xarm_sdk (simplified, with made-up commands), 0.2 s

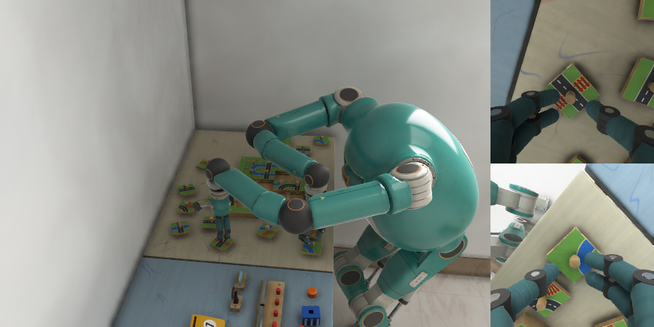R 307 95 47, 0 -1 -100, 90 43 -1, 27, tips 0 -23 145, 12 21 146, -12 22 147. L 580 4 48, 0 0 -100, 0 -100 0, 27, tips 0 23 145, 12 -21 146, -12 -21 146. Base. Camera 755 1311 1199, -16 -81 -56, -98 21 -2
right.set_servo_cartesian([307.2, 95.2, 47.5, -179.5, 0.4, 115.5])
right.set_gripper_position(180)
right.move_thumb(0.0, -22.6, 145.4)
right.move_index(11.5, 21.0, 146.2)
right.move_middle(-11.5, 21.5, 146.7)
left.set_servo_cartesian([580.1, 4.4, 48.2, -179.7, 0.0, 0.2])
left.set_gripper_position(183)
left.move_thumb(0.0, 23.0, 145.3)
left.move_index(11.5, -21.2, 146.1)
left.move_middle(-11.5, -21.2, 146.1)
base.move(0.0, 0.0, 0.0)

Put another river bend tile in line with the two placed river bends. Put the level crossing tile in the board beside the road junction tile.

right.set_servo_cartesian([306.3, 94.8, 41.5, -179.5, 0.4, 115.5])
right.set_gripper_position(135)
right.move_thumb(0.0, -17.6, 145.4)
right.move_index(11.5, 17.0, 146.2)
right.move_middle(-11.5, 16.5, 146.7)
left.set_servo_cartesian([580.6, 3.5, 42.2, -179.7, 0.0, 0.2])
left.set_gripper_position(144)
left.move_thumb(0.0, 19.0, 145.3)
left.move_index(11.5, -17.2, 146.1)
left.move_middle(-11.5, -17.2, 146.1)
